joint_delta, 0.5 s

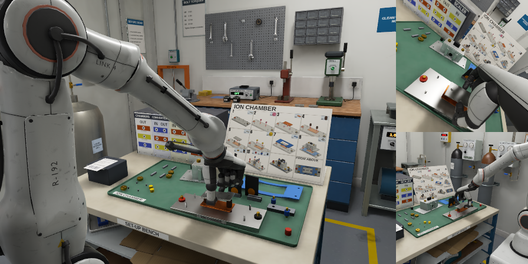R joints 14 -2 128 19 22 -39, 566 -75 56, 1 0 -100, 100 -3 1, 27, tips 23 34 156, 23 100 158, 9 64 89, -14 61 80, -31 59 72. Torso joints 439. Base. Camera -169 -343 491, 88 40 -27, 40 -91 -3

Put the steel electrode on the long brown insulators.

R500508505519486487485t500503499i501497499m500500500r500500500l501500500
